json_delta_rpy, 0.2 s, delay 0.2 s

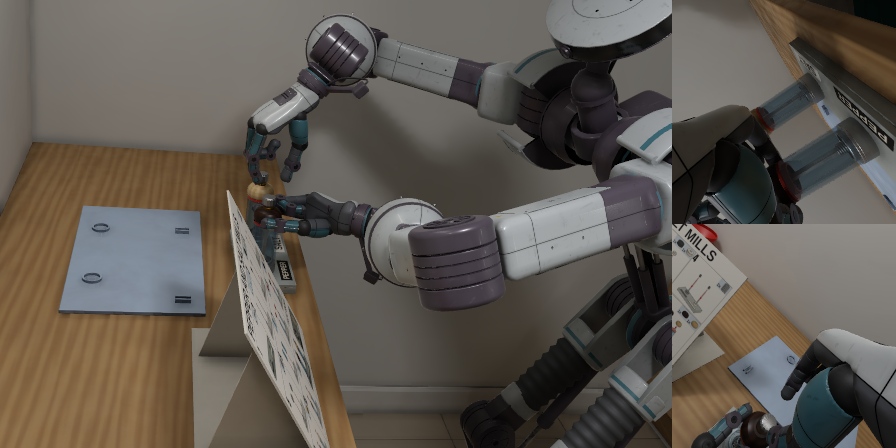R 653 -178 222, 1 -1 -100, 99 16 0, 20, tips 21 30 153, 22 86 154, 9 54 92. L 655 -179 135, 100 0 0, 0 100 1, 26, tips 22 -26 153, 22 -89 154, 8 -56 79. Base. Camera 1065 1231 809, -33 -85 -42, -94 30 13

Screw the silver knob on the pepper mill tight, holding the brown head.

{"right": {"position": {"x": -0.6, "y": -23.4, "z": 13.1}, "rotation": {"roll": 0.3, "pitch": 0.1, "yaw": 6.0}, "grip": 0.26}, "left": {"grip": 0.23, "thumb": {"thumb_x": 1.0, "thumb_y": 1.2, "thumb_z": 0.0}, "index": {"index_x": -0.1, "index_y": -2.2, "index_z": 0.0}}}
